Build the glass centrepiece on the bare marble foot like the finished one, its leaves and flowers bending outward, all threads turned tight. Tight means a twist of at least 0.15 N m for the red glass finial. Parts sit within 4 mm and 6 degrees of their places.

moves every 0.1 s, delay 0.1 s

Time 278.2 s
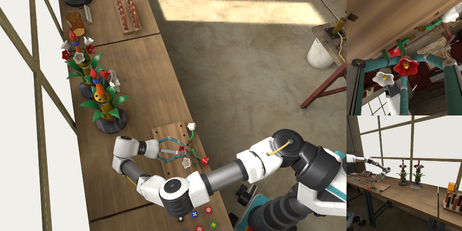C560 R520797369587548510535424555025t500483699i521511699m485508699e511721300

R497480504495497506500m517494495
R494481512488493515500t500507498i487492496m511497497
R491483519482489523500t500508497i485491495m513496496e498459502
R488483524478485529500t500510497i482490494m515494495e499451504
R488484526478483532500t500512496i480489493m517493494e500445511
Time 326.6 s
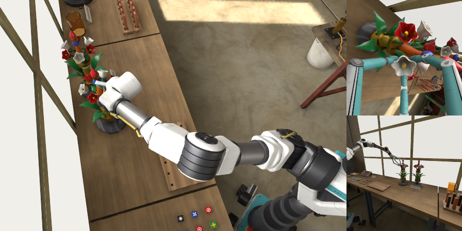C560 R439737414458576549488442580025t500480699i517510699m485508699e524657310

R502499500500499501500
R502500500
R502502500
R502503501
R502504501
R502503500
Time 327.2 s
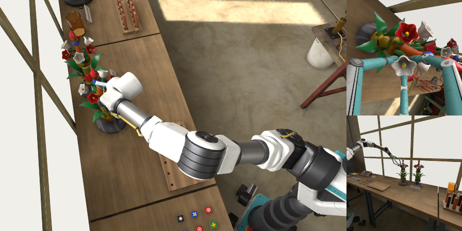C560 R438738414457576549488442580025t500480699i517510699m485508699e525657310

hold
hold
hold
hold
R501499501
R502497501i485488494m515489494
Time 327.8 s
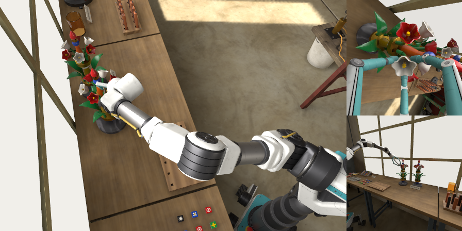C560 R439738414456575549488441580025t500480699i517510699m485509699e524657310

R502495501
R502493501
hold
hold
hold
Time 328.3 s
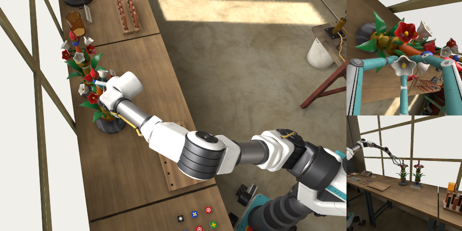C560 R438737415457576549488442580025t500479699i517509699m485508699e525657310

hold
R502500500500501499500
R502502500
R502503500
R502504500500500499500
R502502500
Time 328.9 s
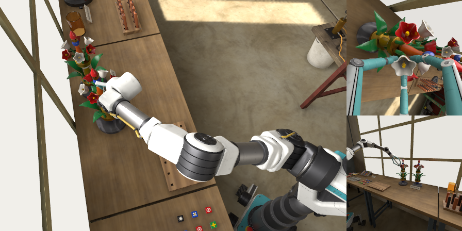C560 R438738415458576549488442580025t500479699i517509699m485508699e524658310

hold
hold
hold
R502501500
R502503500
R502506499
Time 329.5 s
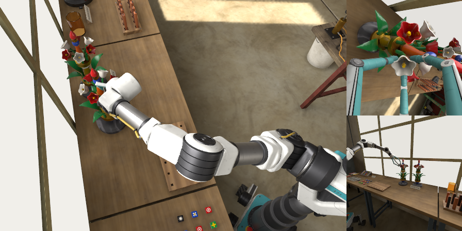C560 R438739415458577549488442580025t500479699i517509699m485508699e523658310

R502505499500501501500
R500503497500506501500e491519494
R497501494501511501500
R495499493501514500500
R494499493501514500500
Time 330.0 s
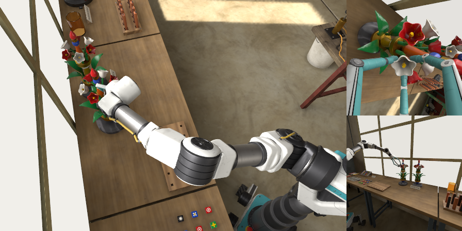C560 R438741414459576550491442581025t500479699i517509699m485508699e522663307

hold
hold
hold
hold
R502498500
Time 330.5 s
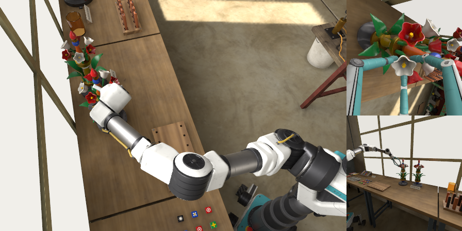C560 R437741413467576556502441581025t500479699i517509699m485508699e519672302

R502498499500501500500
R501498499500503500500
R500498498500504500500
hold
hold
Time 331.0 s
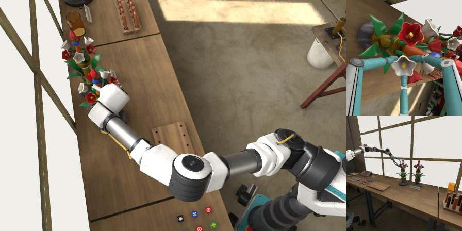C560 R436741412469576557505441581025t500479699i517509699m485508699e518674302

R503498501500498500500
R505498502500496500500
R505498502500496501500
Rt500510498i489491496m511493496
R502498501500499500500t500503499i496497499m504498499
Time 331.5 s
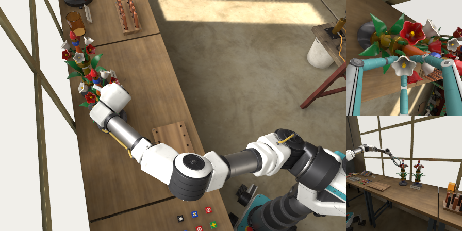C560 R437741413467576556503441581025t500479699i517509699m485508699e519673302

Rt500499500i501500500m499500500
Rt500499500i501501500m499501500
Rt500499500i502501500m498501500
R502498500t500498500i502501500m498501500
Rt500494500i505503500m494503500e497500506
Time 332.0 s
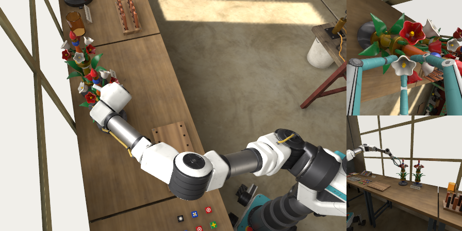C560 R437741413467576556502441581030t500477699i519510699m483509700e519672302

Rt500490500i508505500m490506500
Rm491506500
hold
Rt500500501
Rt500501500i501501500
hold
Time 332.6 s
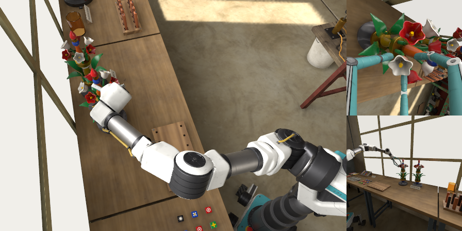C560 R437741413467576556502441581051t500467700i527515699m472516700e519671303

hold
R506490494
R509481488
R512471484
R511464484
R508456490e509485499
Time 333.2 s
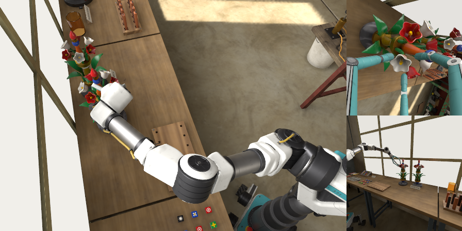C560 R439735409467576556502441581052t500468699i528516699m472516700e521669300

R505449496
R502448499
R502453501
R501469500
R502484500
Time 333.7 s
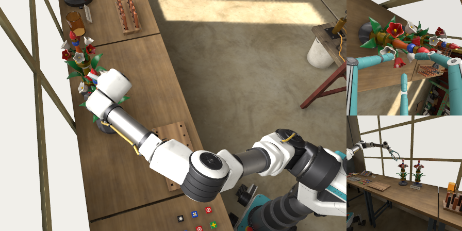C560 R440716407467576556502441581052t500468699i528516699m472516700e526662299

hold
hold
hold
B497502502
B489509506
B478519513
